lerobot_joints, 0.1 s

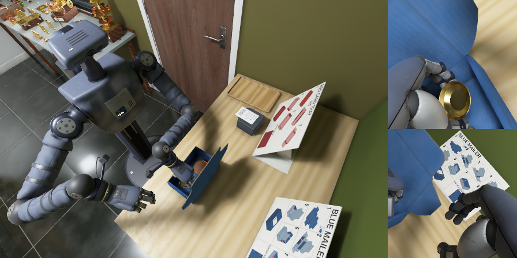R joints 48 68 -29 127 72 -66 21, 495 -237 273, 22 12 -97, 84 47 25, 35, tips 15 22 124, 23 72 125, 6 72 125, -10 40 66, -21 39 60. L joints 52 2 -64 96 13 -101 67, 523 -75 96, 2 0 -100, -100 -2 -2, 47, tips 15 -15 125, 24 -78 126, 6 -78 126, -10 -41 65, -21 -39 58. Torso joints 660. Base. Camera 778 -205 969, -39 37 -84, 79 60 -9
{"right_j1.pos": 47.8, "right_j2.pos": 68.4, "right_j3.pos": -29.3, "right_j4.pos": 127.1, "right_j5.pos": 72.1, "right_j6.pos": -66.4, "right_j7.pos": 21.5, "right_grip.pos": 36, "right_thumb_x.pos": 14.6, "right_thumb_y.pos": 21.9, "right_thumb_z.pos": 124.2, "right_index_x.pos": 23.3, "right_index_y.pos": 71.6, "right_index_z.pos": 125.4, "right_middle_x.pos": 6.1, "right_middle_y.pos": 71.9, "right_middle_z.pos": 125.0, "right_ring_x.pos": -9.8, "right_ring_y.pos": 40.1, "right_ring_z.pos": 65.8, "right_little_x.pos": -21.3, "right_little_y.pos": 39.2, "right_little_z.pos": 59.6, "left_j1.pos": 51.6, "left_j2.pos": 1.9, "left_j3.pos": -64.2, "left_j4.pos": 96.1, "left_j5.pos": 13.1, "left_j6.pos": -100.7, "left_j7.pos": 66.6, "left_grip.pos": 49, "left_thumb_x.pos": 14.7, "left_thumb_y.pos": -15.2, "left_thumb_z.pos": 124.8, "left_index_x.pos": 24.0, "left_index_y.pos": -77.6, "left_index_z.pos": 125.8, "left_middle_x.pos": 6.2, "left_middle_y.pos": -77.8, "left_middle_z.pos": 125.7, "left_ring_x.pos": -10.1, "left_ring_y.pos": -40.7, "left_ring_z.pos": 65.2, "left_little_x.pos": -21.4, "left_little_y.pos": -38.8, "left_little_z.pos": 58.4, "t1.pos": 660.0, "forward.pos": 0.0, "left.pos": 0.0, "turn_left.pos": 0.0}

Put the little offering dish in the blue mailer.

{"right_j1.pos": 47.8, "right_j2.pos": 68.3, "right_j3.pos": -29.3, "right_j4.pos": 127.1, "right_j5.pos": 72.0, "right_j6.pos": -66.4, "right_j7.pos": 21.5, "right_grip.pos": 36, "right_thumb_x.pos": 14.8, "right_thumb_y.pos": 21.8, "right_thumb_z.pos": 124.2, "right_index_x.pos": 23.3, "right_index_y.pos": 71.7, "right_index_z.pos": 125.4, "right_middle_x.pos": 6.1, "right_middle_y.pos": 72.0, "right_middle_z.pos": 124.9, "right_ring_x.pos": -9.8, "right_ring_y.pos": 40.2, "right_ring_z.pos": 65.3, "right_little_x.pos": -21.1, "right_little_y.pos": 39.3, "right_little_z.pos": 59.6, "left_j1.pos": 48.5, "left_j2.pos": 2.1, "left_j3.pos": -66.2, "left_j4.pos": 93.2, "left_j5.pos": 10.3, "left_j6.pos": -95.9, "left_j7.pos": 67.8, "left_grip.pos": 47, "left_thumb_x.pos": 14.5, "left_thumb_y.pos": -17.1, "left_thumb_z.pos": 124.6, "left_index_x.pos": 23.7, "left_index_y.pos": -77.0, "left_index_z.pos": 125.8, "left_middle_x.pos": 6.2, "left_middle_y.pos": -76.8, "left_middle_z.pos": 125.6, "left_ring_x.pos": -10.2, "left_ring_y.pos": -40.8, "left_ring_z.pos": 65.4, "left_little_x.pos": -21.1, "left_little_y.pos": -38.8, "left_little_z.pos": 58.4, "t1.pos": 660.1, "forward.pos": 0.0, "left.pos": 0.0, "turn_left.pos": 0.0}
